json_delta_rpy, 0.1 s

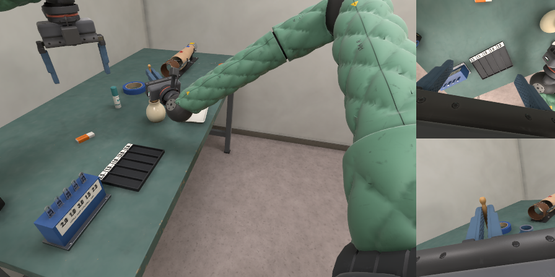R 922 -328 198, 96 3 26, 3 -100 0, 8. L 789 -102 285, 0 0 -100, 0 -100 0, 110. Camera 137 -53 500, 67 -45 -59, -55 -83 0

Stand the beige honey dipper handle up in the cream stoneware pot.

{"right": {"position": {"x": 0.2, "y": 0.0, "z": -9.7}, "grip": 0.00}, "left": {"position": {"x": 0.1, "y": 0.7, "z": 0.3}}}
